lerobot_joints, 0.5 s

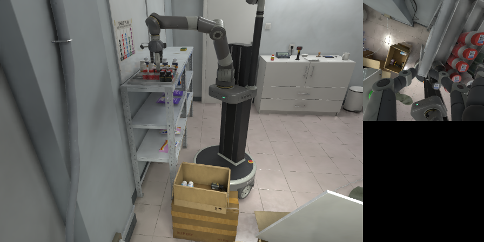R joints -34 32 -76 78 -8 115 41, 570 -148 1229, -2 -2 -100, -47 -88 2, 30, tips 0 -29 175, 30 123 159, 0 25 177, -30 120 161. Torso joints 740. Base. Camera 1325 1140 1577, -53 -72 -46, -80 60 -3
{"j1.pos": -33.6, "j2.pos": 31.7, "j3.pos": -76.4, "j4.pos": 78.0, "j5.pos": -8.5, "j6.pos": 114.5, "j7.pos": 41.3, "grip.pos": 20, "thumb_x.pos": 0.0, "thumb_y.pos": -28.6, "thumb_z.pos": 175.2, "index_x.pos": 30.3, "index_y.pos": 122.7, "index_z.pos": 158.7, "middle_x.pos": 0.0, "middle_y.pos": 25.0, "middle_z.pos": 177.0, "ring_x.pos": -30.3, "ring_y.pos": 120.5, "ring_z.pos": 160.7, "t1.pos": 740.1, "forward.pos": 0.0, "left.pos": 0.0, "turn_left.pos": 0.0}

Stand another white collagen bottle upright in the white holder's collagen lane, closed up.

{"j1.pos": -59.9, "j2.pos": 26.0, "j3.pos": -82.4, "j4.pos": 89.8, "j5.pos": -4.4, "j6.pos": 103.2, "j7.pos": 49.1, "grip.pos": 17, "thumb_x.pos": 0.0, "thumb_y.pos": -26.2, "thumb_z.pos": 175.3, "index_x.pos": 30.3, "index_y.pos": 124.0, "index_z.pos": 157.1, "middle_x.pos": 0.0, "middle_y.pos": 22.7, "middle_z.pos": 177.6, "ring_x.pos": -30.3, "ring_y.pos": 125.1, "ring_z.pos": 156.9, "t1.pos": 739.0, "forward.pos": 0.0, "left.pos": 0.1, "turn_left.pos": 0.0}
